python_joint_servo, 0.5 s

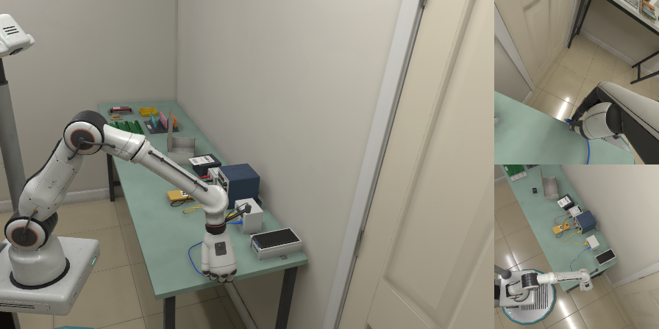R joints -7 25 101 -30 57 75, 639 69 33, -6 43 -90, 29 -86 -43, 0, tips 23 65 176, 24 86 179, 9 64 89, -14 61 80, -31 59 73. Torso joints 459. Base. Camera 654 -966 962, 3 90 -44, 100 1 9
arm.servo_j([-0.124, 0.431, 1.768, -0.519, 0.994, 1.306])
arm.gripper.move(0.000)
arm.move_thumb(0.023, 0.065, 0.176)
arm.move_index(0.024, 0.086, 0.179)
arm.move_middle(0.009, 0.064, 0.089)
arm.move_ring(-0.014, 0.061, 0.080)
arm.move_little(-0.031, 0.059, 0.073)
torso.move(0.459)
base.move(0.000, 0.000, 0.000)

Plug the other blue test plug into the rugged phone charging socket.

arm.servo_j([-0.127, 0.428, 1.773, -0.520, 0.992, 1.310])
arm.move_thumb(0.026, 0.104, 0.156)
arm.move_index(0.029, 0.046, 0.159)
arm.move_ring(-0.014, 0.062, 0.079)
arm.move_little(-0.030, 0.059, 0.073)
